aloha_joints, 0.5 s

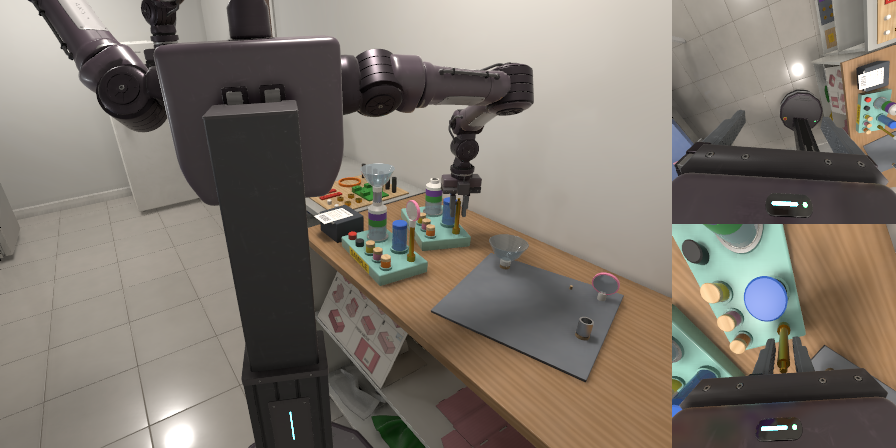R joints 40 83 -65 82 -65 -2 97, 370 -551 115, 0 0 -100, -18 -98 0, 24. L joints -30 146 44 94 -84 46 133, 483 251 507, 0 0 -100, 0 -100 0, 110. Torso joints 896. Base. Camera -729 -56 662, 89 -9 -44, -12 -99 -5
[-0.516, 2.551, 0.776, 1.644, -1.470, 0.802, 2.315, 1.00, 0.697, 1.457, -1.132, 1.428, -1.129, -0.026, 1.699, 0.22, 0.896, 0.000, 0.000, 0.000]

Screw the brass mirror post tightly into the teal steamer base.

[-0.516, 2.551, 0.776, 1.644, -1.470, 0.802, 2.315, 1.00, 0.724, 1.449, -1.156, 1.412, -1.136, -0.023, 0.614, 0.22, 0.896, 0.000, 0.000, 0.000]
